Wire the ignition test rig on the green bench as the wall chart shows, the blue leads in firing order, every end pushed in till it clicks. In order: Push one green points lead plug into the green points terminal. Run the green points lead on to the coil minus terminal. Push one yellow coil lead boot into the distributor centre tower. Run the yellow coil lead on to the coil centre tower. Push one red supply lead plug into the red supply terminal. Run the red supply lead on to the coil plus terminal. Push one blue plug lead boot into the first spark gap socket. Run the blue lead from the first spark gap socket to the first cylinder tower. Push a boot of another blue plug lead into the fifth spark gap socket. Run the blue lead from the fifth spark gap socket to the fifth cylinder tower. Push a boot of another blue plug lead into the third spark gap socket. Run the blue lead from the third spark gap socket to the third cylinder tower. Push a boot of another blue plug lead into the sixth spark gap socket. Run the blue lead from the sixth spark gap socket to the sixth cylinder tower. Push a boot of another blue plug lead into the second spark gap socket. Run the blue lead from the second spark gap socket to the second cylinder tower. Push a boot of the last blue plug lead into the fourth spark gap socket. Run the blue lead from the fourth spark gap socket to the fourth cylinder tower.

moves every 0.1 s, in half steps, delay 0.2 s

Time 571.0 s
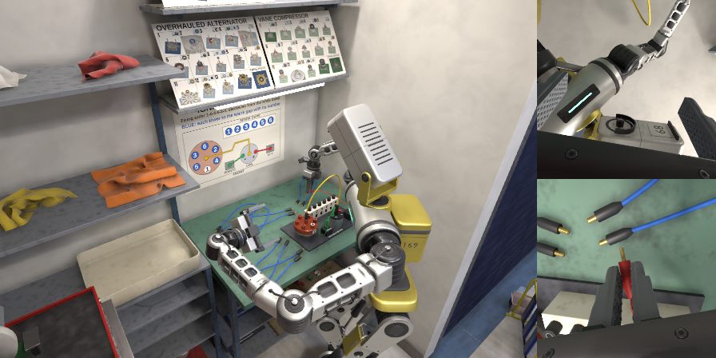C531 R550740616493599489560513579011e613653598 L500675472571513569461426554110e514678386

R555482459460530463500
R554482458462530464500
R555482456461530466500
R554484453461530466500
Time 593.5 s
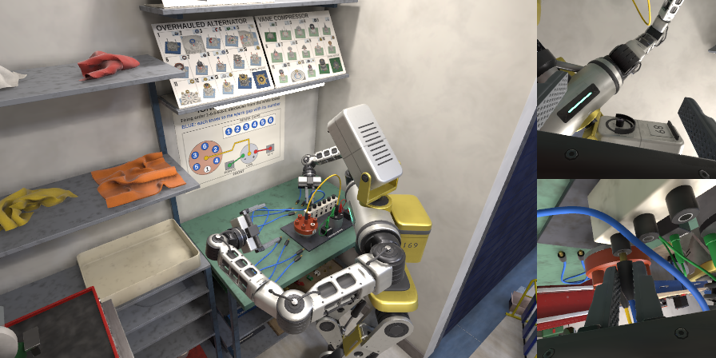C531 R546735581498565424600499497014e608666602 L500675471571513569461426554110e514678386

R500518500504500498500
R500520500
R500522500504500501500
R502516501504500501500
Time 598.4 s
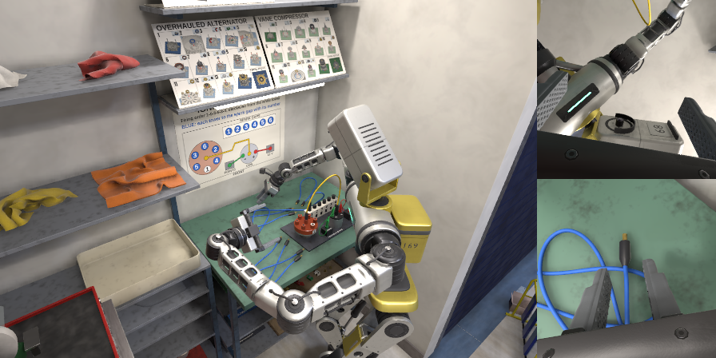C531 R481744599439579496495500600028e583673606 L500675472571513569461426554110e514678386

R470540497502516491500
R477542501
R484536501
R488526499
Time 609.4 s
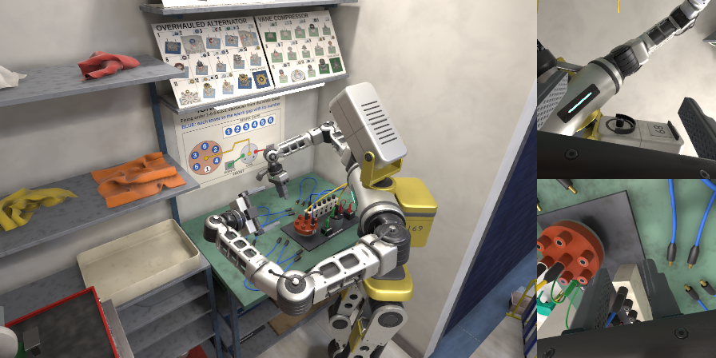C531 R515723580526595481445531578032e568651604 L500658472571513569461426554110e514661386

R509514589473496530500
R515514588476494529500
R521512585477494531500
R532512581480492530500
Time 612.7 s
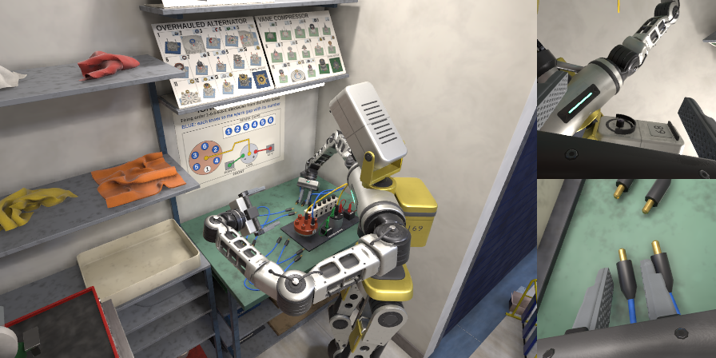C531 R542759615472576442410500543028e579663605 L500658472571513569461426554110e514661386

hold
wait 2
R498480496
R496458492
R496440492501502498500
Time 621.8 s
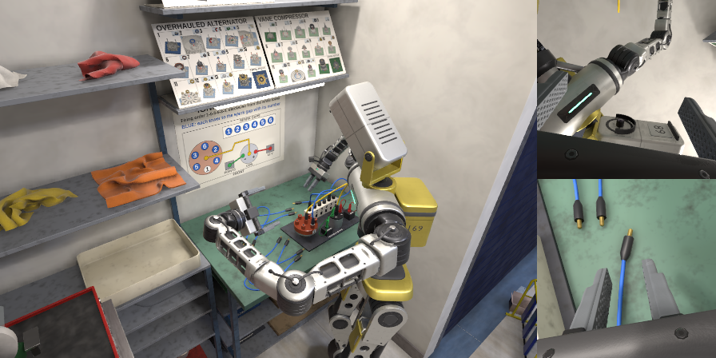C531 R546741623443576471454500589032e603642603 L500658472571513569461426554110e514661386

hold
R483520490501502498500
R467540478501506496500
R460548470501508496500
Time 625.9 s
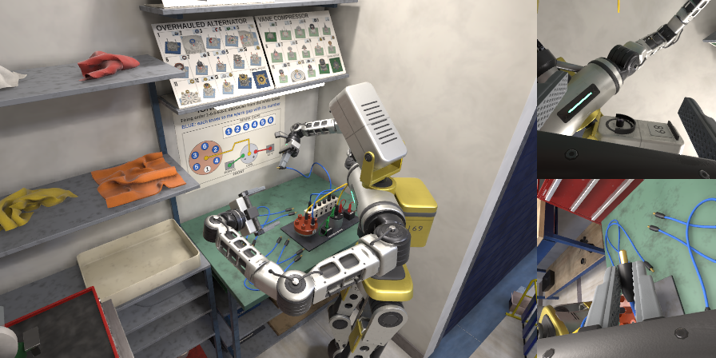C531 R510689592463551423453561563014e595643604 L500658472571513569461426554110e514661386

R503484398517472477500
R513508405528472479500
R517526416536472482500
R520536425542472484500
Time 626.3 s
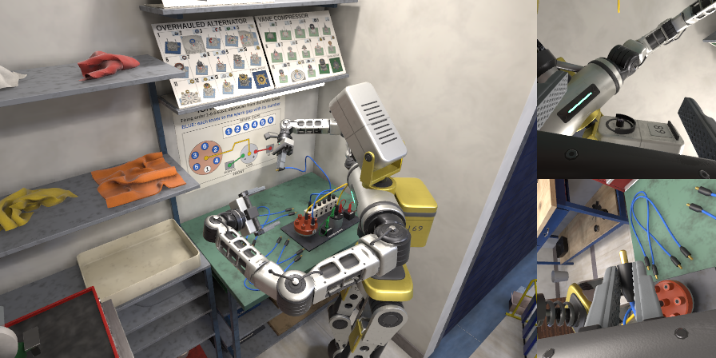C531 R509682573484558420452566558014e589647605 L500658472571513569461426554110e514661386

R523542435543474485500
R523546442545474486500
R522550449547474487500
R522552454547474487500
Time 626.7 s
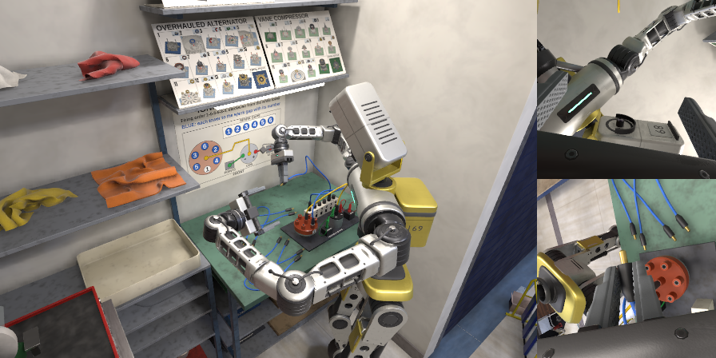C531 R513689556508580440448554566014e579656605 L500658472571513569461426554110e514661386

R522552457547474487500e415544470
R523550459547474487500e415526467
R522548464546474489500e417516461
R523546469546474489500e421508459
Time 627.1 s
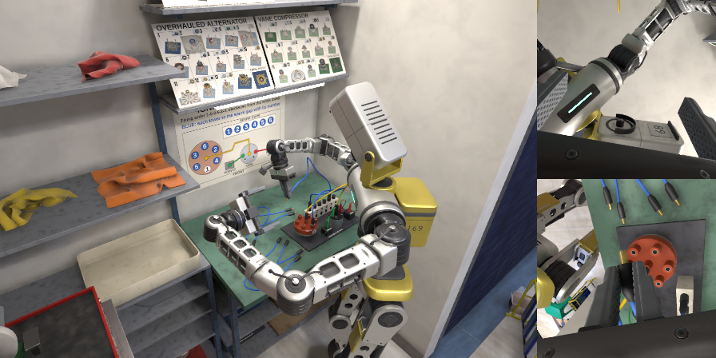C531 R519701545526594479437533570014e561667601 L500658472571513569461426554110e514661386

R521546471543476489500e421504452
R520546473543476489500e419492445
R521546475544474488500e416478438
R521546481545474486500e417476427
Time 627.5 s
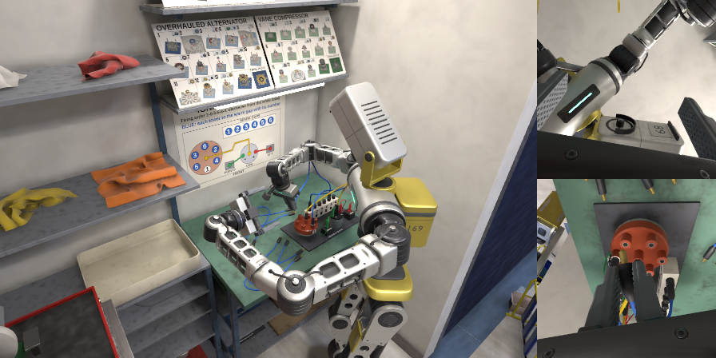C531 R523712538535592516426516566014e544669592 L500658472571513569461426554110e514661386

R523548485545476486500e423484419
R523546492544476488500e433488416
R523540502538478489500e449492425
R526530522526484492500e474490458
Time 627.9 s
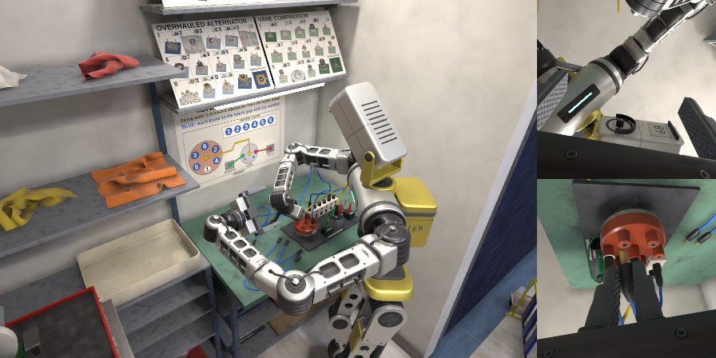C531 R528722534537577553416503554014e526665576 L500658472571513569461426554110e514661386

R529522539516490495500e490478487
R525514543e500468507
R520508537e505470514
R512504521e504482511
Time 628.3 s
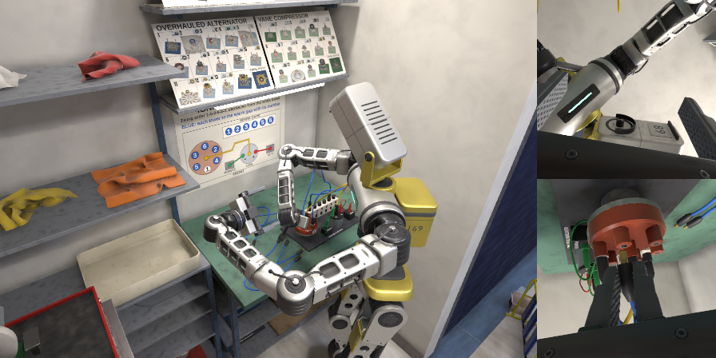C531 R534728540534563570410499544014e519662566 L500658472571513569461426554110e514661386

hold
hold
hold
hold
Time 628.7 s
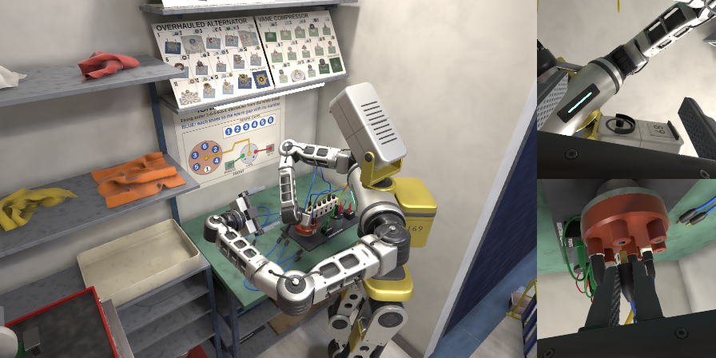C531 R536729544534564569411499545014e520658568 L500658472571513569461426554110e514661386

R499502502
R497508500
R497510500
R500512500
R500512500
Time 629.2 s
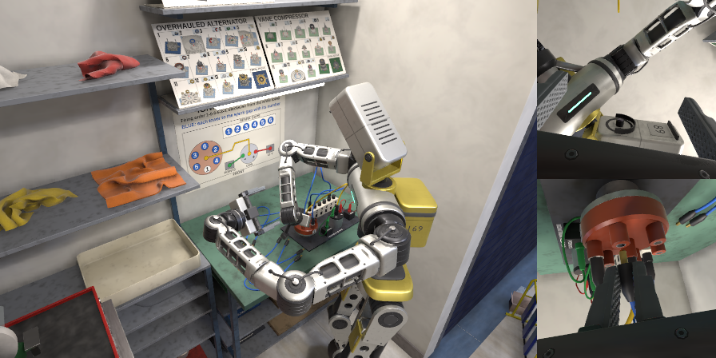C531 R535730544534564569411499545014e520658568 L500658472571513569461426554110e514661386

R500512500
R500512500
R500516500
R500522500
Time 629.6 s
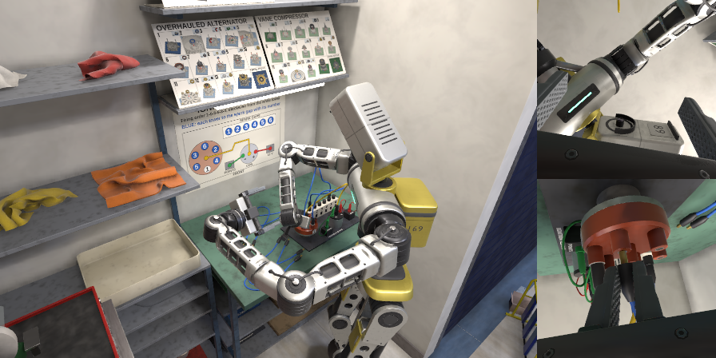C531 R535731544534563570411499545014e519660567 L500658471571513569461426554110e514661386

R500526500
R498524499493500502500
R498520499
R498522499
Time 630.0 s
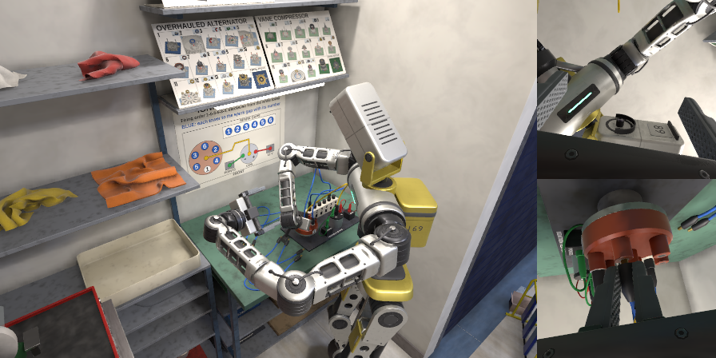C531 R536734544534562570410499545014e519661567 L500658471571513569461426554110e514661386

R498518499
hold
hold
R498510499
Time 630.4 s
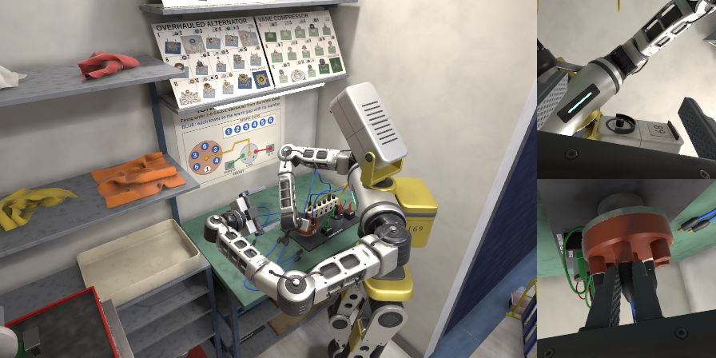C531 R535735544534562571410499544013e519662566 L500658471571513569461426554110e514661386

R498504499492500504513
hold
hold
R500500500
hold
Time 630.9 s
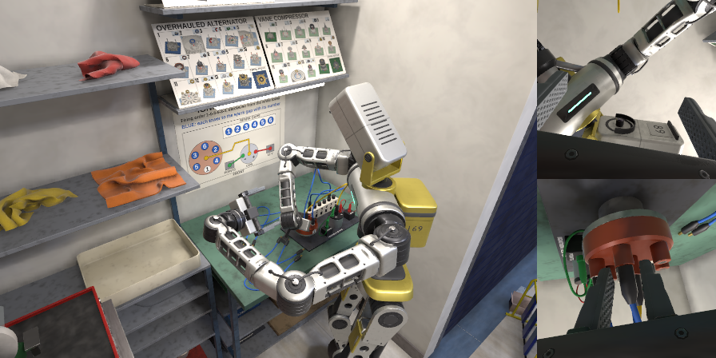C531 R535735544534564569410499544026e519662567 L500658472571513569461426554110e514661386

hold
R490488480
R480476460e479478462
R473468445e472468444
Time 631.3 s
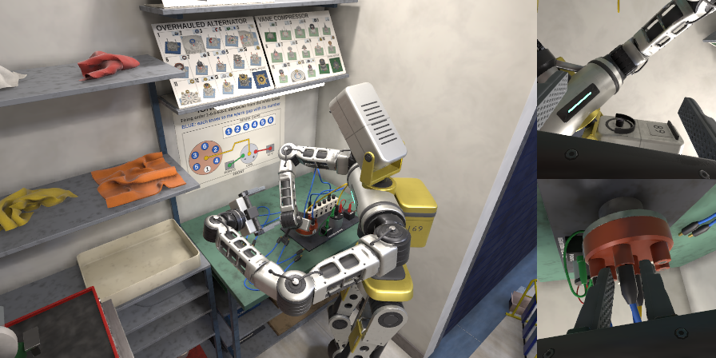C531 R535735543533565569410499545026e520662567 L500658472571513569461426554110e514661386

R470464440500502500500e472460440
R460464446495508506500
R453470463491516516500
R451486506487528525500
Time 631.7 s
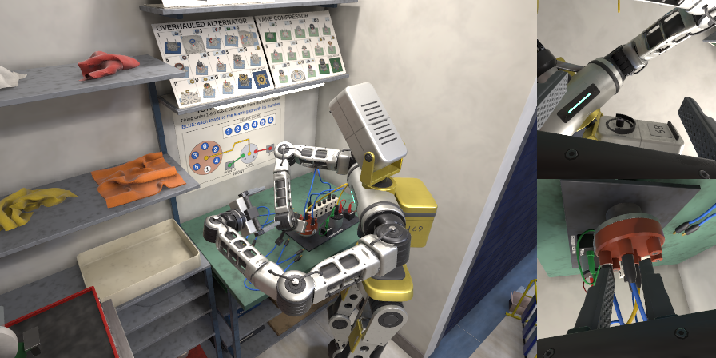C531 R529728532534565568411498545026e514656557 L500658471571513569461426554110e514661386

R452502549482536534500
R454514576481538536500
R457520585481536536500
R459522589482534534500
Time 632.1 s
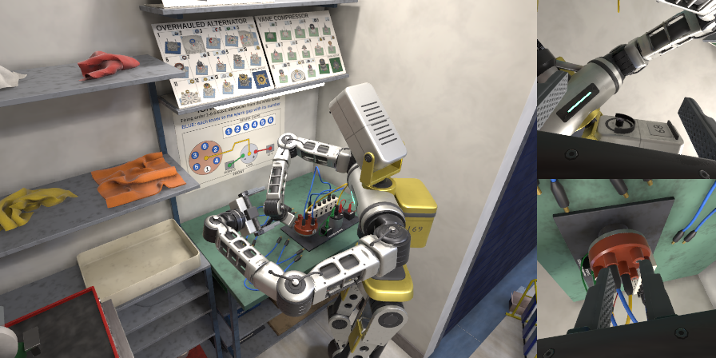C531 R518725535532579553424488564026e518649565 L500658471571513569461426554110e514661386

R461522593482534534500
R461524596482534534500e589500581
R462524599483534533500
R461524600483534533500
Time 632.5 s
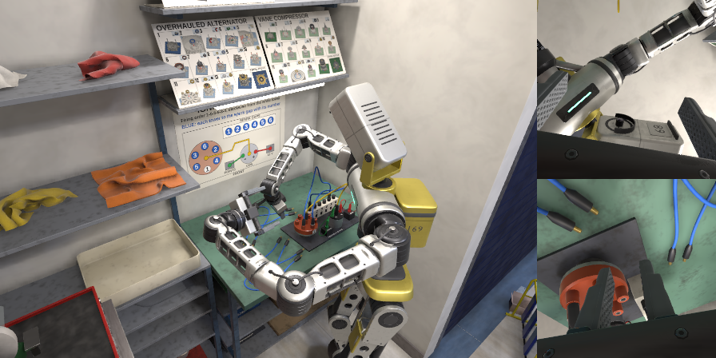C531 R510730555522592534448482584026e534649586 L500658471571513569461426554110e514661386

R461526603483534533500
R461526603483532533500
R461524603483532533500
R459522602483532533500
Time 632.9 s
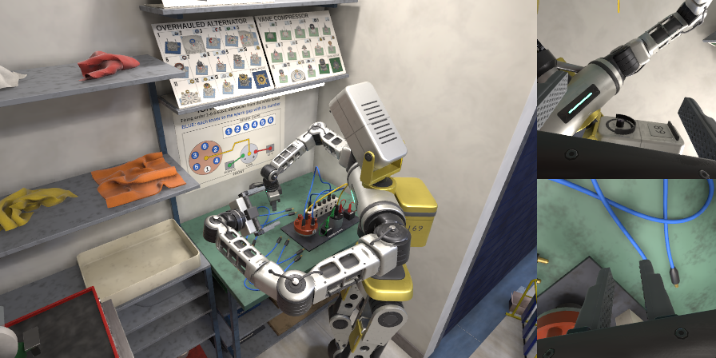C531 R501736577505598518476484596026e553651599 L500658472571513569461426554110e514661386

R462520599485532531500
R467518585487528528500
R472516571491524523500
R478512553491518518500
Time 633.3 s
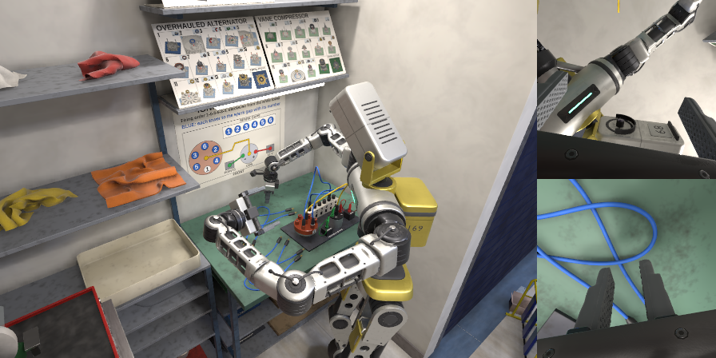C531 R494740596488599508499492600026e565654603 L500658472571513569461426554110e514661386

R484506535493512512500
R491504518497506508500
hold
R500500500
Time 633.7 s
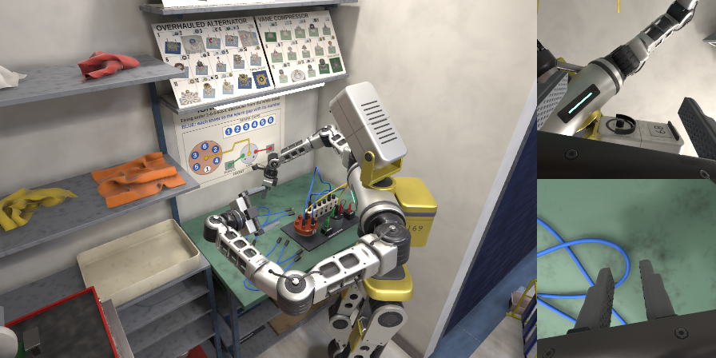C531 R489742609475597504514500599026e567656604 L500658472571513569461426554110e514661386

hold
R501504498
R501528498
R501552496e470506493
R499562494
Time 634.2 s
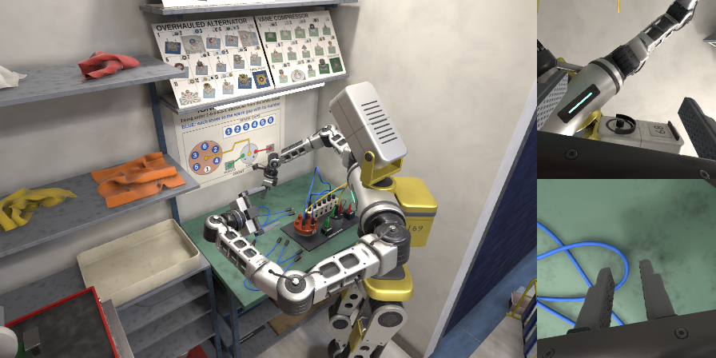C531 R489743609474596504515500599026e567656604 L500658471571513569461426554110e514661386

R498558496
R501548498
R501532498
R500518497
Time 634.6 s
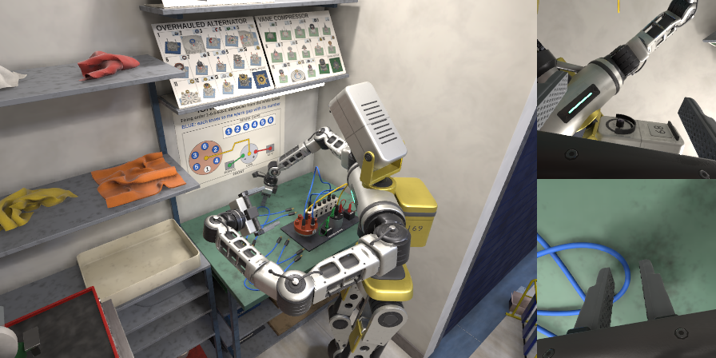C531 R489755608474597504515500599026e561658602 L500658471571513569461426554110e514661386

R500510500
hold
hold
R500500500500500500474
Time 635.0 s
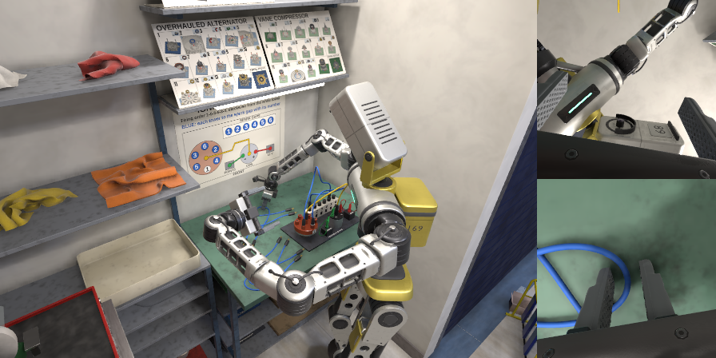C531 R489760608474596504515500599026e558660601 L500658471571513569461426554110e514661386

hold
hold
hold
hold
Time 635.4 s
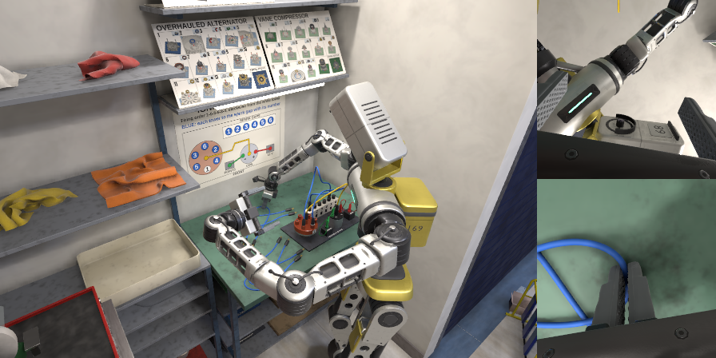C531 R489760608474596504515500599005e558660601 L500658471571513569461426554110e514661386

hold
R502480504499504502500
R503456510496506505500
R505432516494510508500
R512416521491514508500
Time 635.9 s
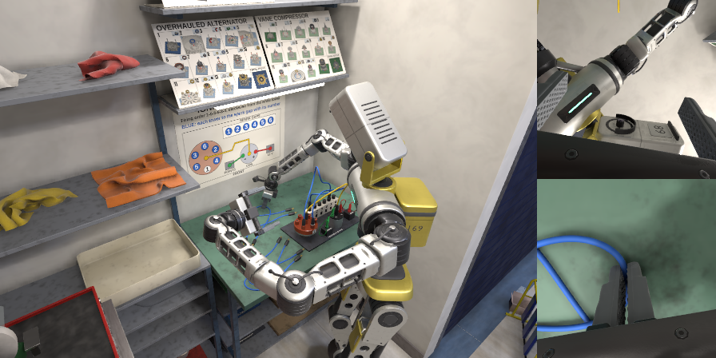C531 R489759609474596504516500599005e559660601 L500658472571513569461426554110e514661386

R517406527492516511500
R522404534492518511500
R529406541490520510500
R540414547491522508500
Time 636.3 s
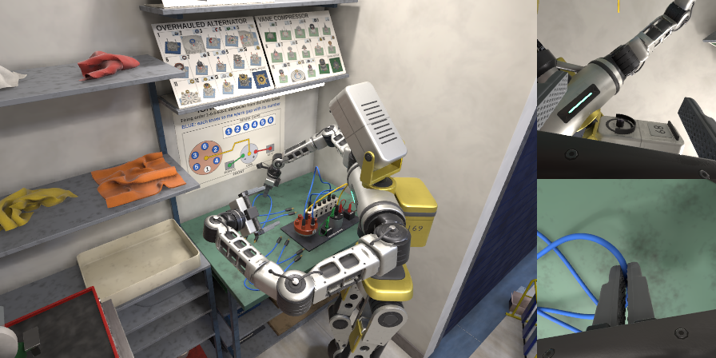C531 R491741613467594502525507597005e573655605 L500658471571513569461426554110e514661386

R554430555494522508500
R568448560495522506500e578514493
R580470564496522502500e573518489
R584490565497522500500e564516488
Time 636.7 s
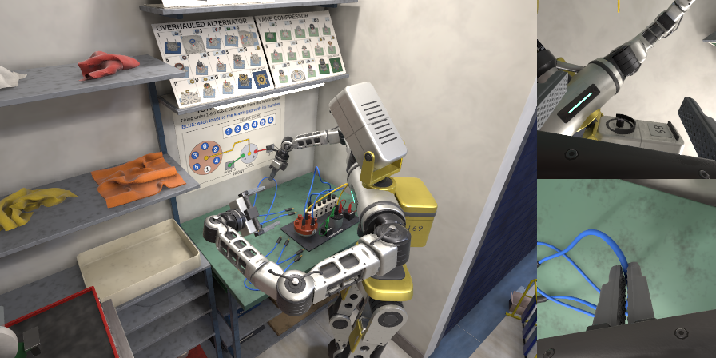C531 R498725621461592502537514592005e590655605 L500658471571513569461426554110e514661386

R587514564498524496500e555508486
R588532560499524494500e544506488
R586546556502522491500e533506489
R581558552503522490500
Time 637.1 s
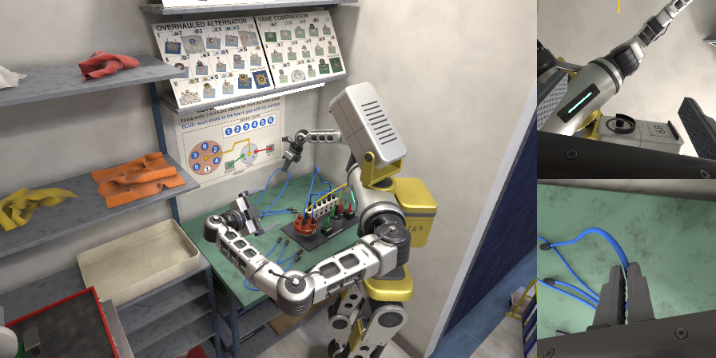C531 R518720637461592506554517583005e604658603 L500658471571513569461426554110e514661386

R576568549503522490500
R574574545503520490500
R565572540503518490500
R558570536503514490500e488510503
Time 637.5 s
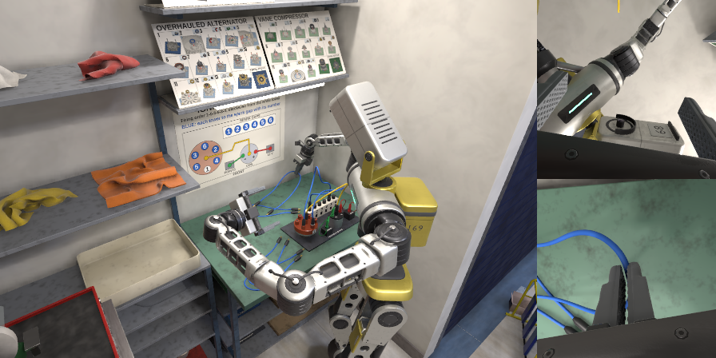C531 R536732648469594513568512573005e609659601 L500658471571513569461426554110e514661386

R549562528503512490500
R538552523503510492500
R527542517502508494500
R524536515501506496500
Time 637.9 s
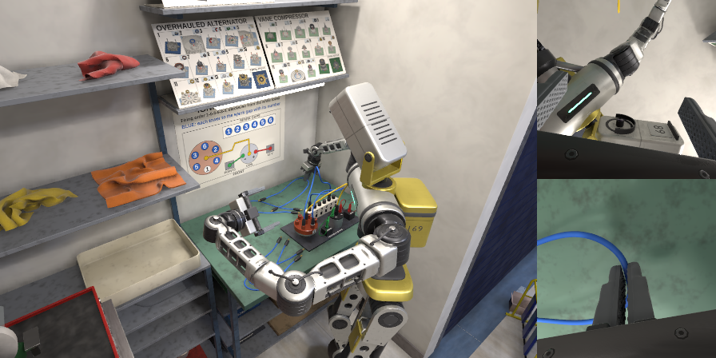C531 R549747656478596518576506565005e607660602 L500658472571513569461426554110e514661386

R520530513502504497500
R516524509502502497500
R514518508500502497500e474486505
R508516506e458474509
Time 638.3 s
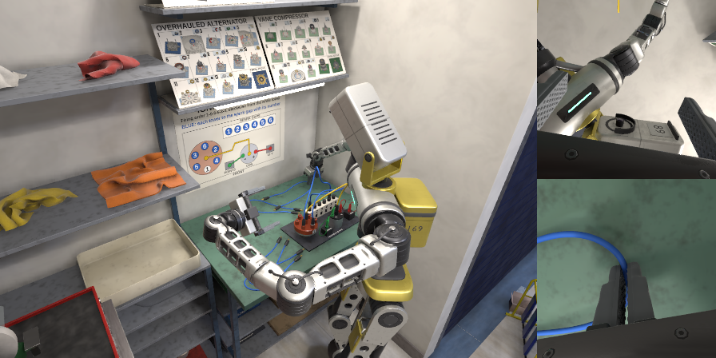C531 R554756659482596520579502561005e602661603 L500658472571513569461426554110e514661386

R509516504501502498500e461480509
R508514503501502498500e475492504
hold
hold
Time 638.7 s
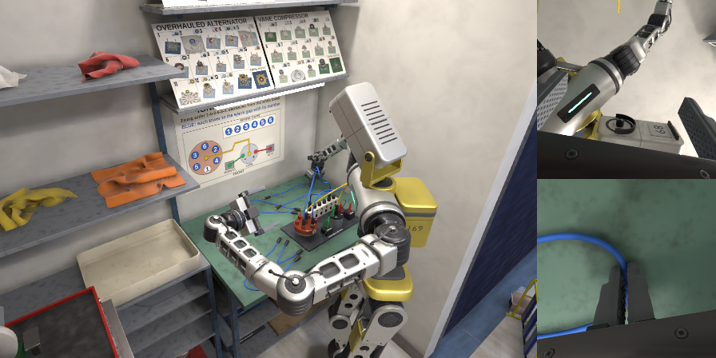C531 R556759660484597520580501560005e595658605 L500658472571513569461426554110e514661386

hold
R500502500500500500521
hold
R503502502
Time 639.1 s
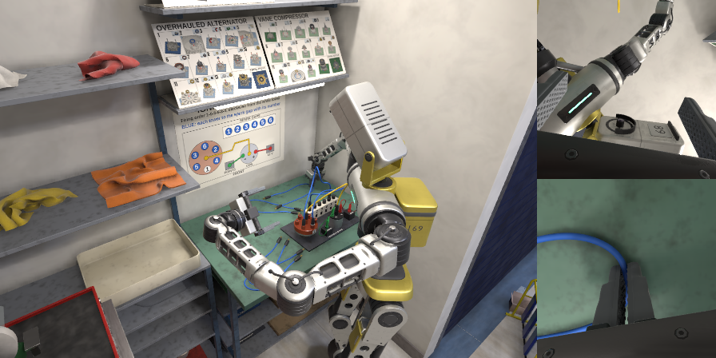C531 R557760661484597520580501560005e594658605 L500658471571513569461426554110e514661386

hold
hold
hold
R503490500
R504476498
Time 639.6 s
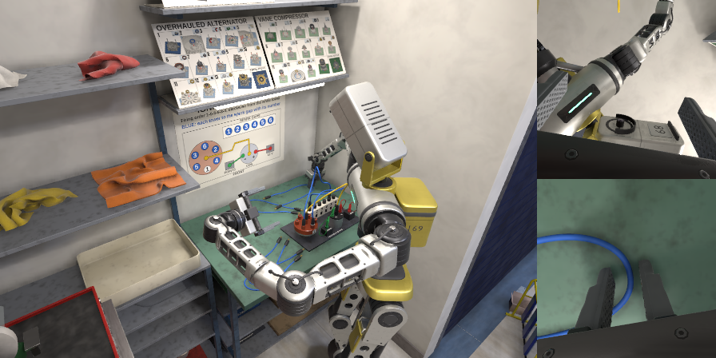C531 R556760660484597520580501560025e594658605 L500658471571513569461426554110e514661386

R502460497
R501446496
R494432495500494503500
R481420496501484506506
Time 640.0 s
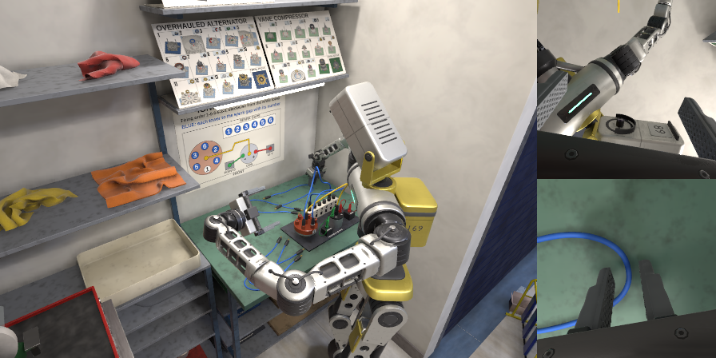C531 R557755660484597520580501560026e599656604 L500658472571513569461426554110e514661386

R460416493502470511500
R444420488503458517500
R435434484502452521500
R435450480502450521500
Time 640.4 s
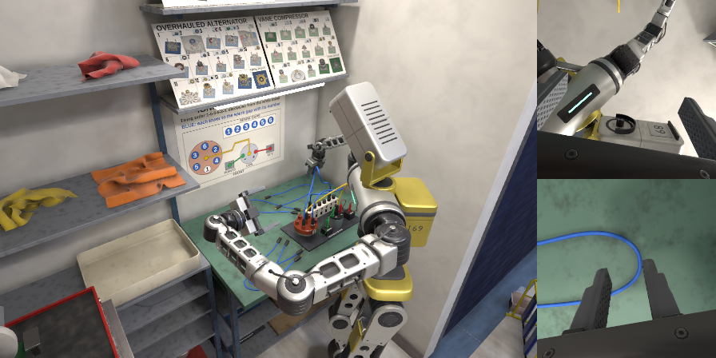C531 R553739659478596519573503569032e609652602 L500658471571513569461426554110e514661386

R442464474502450521500
R448472469501450523500
R452480464502450524500
R456488462502450524500e496530499
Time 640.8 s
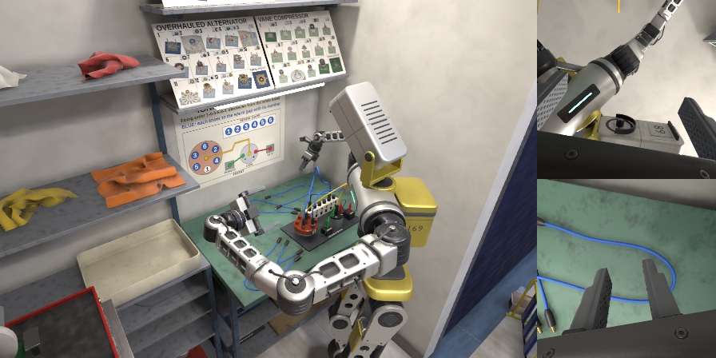C531 R540727655458590509542511590032e611654601 L500658472571513569461426554110e514661386

R462496457502450524500e496532499
R467502453502450524500e493528500
R475510449503452522500e489528502
R478514446502452524500
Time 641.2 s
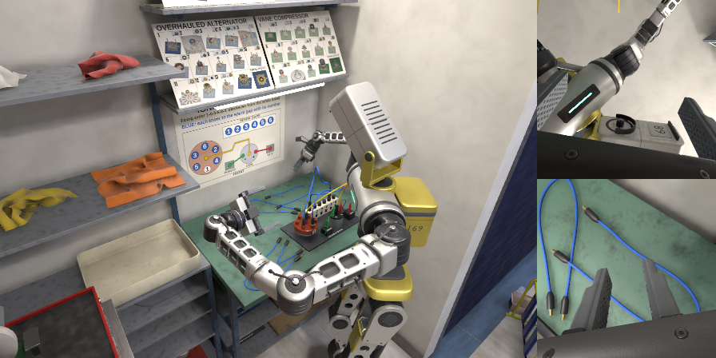C531 R530724646442581492504513599032e610660601 L500658472571513569461426554110e514661386

R484524441501452523500
R488532439501452523500
R491538441502456521500
R493538445501462518500e482536497
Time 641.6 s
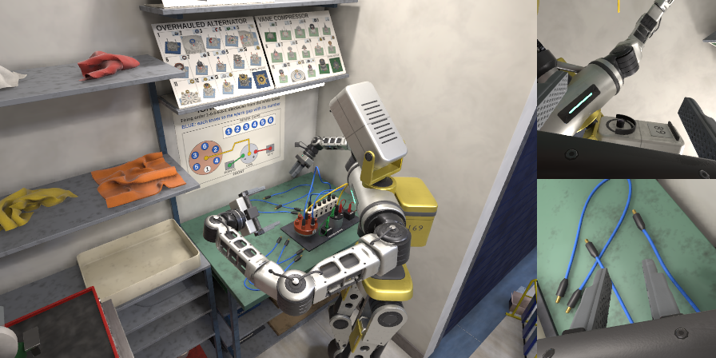C531 R525727635436571471467509594032e607666601 L500658472571513569461426554110e514660386

R499528462502474514500e497566483
R497524473500484507500e499594467
R493528475499490504500e491578471
R487532473499490504500e485552479
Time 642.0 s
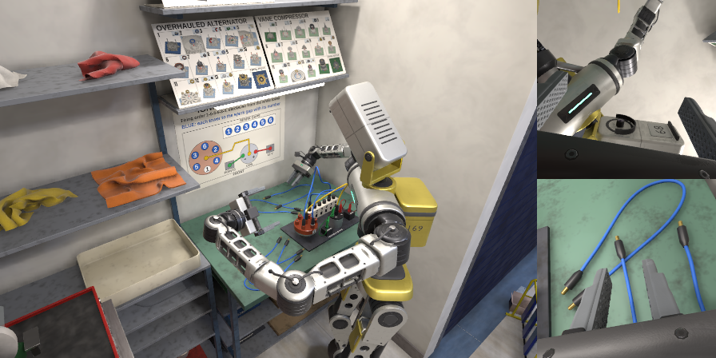C531 R524735624437563454442502581032e605675600 L500658472571513569461426554110e514661386

R487530478500492503500e483544480
R486526482e483544480
R490516490e490526487
hold
